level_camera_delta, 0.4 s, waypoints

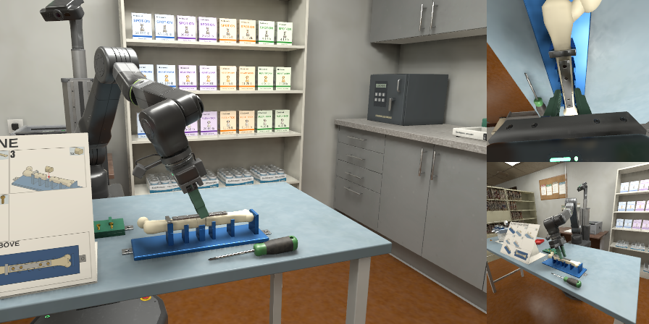R -95 297 835, 35 93 13, -33 0 94, 26. Base. Camera 1227, 0 21 98, 100 -1 0

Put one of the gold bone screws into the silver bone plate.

R497493503500499500500 B500500500
